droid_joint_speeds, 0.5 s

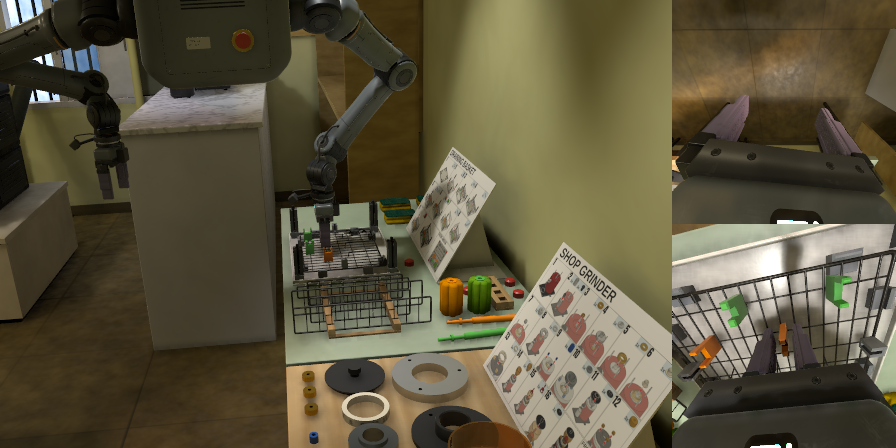R joints 46 48 -116 100 -32 -36 -136, 221 -261 44, 0 0 -100, 100 -9 0, 26. L joints 45 73 -80 131 -71 -31 36, 250 310 251, 0 0 -100, 96 -28 0, 94. Torso joints 617. Base. Camera -1559 19 742, 93 -16 -34, -19 -98 -4

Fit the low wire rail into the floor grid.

[0.09, 0.18, 0.07, 0.33, -0.20, -0.11, 0.23, 0.79, 0.00, 0.00, 0.00, 0.00, 0.00, 0.00, 0.00, 0.00, 0.000, 0.000, 0.000, 0.000]
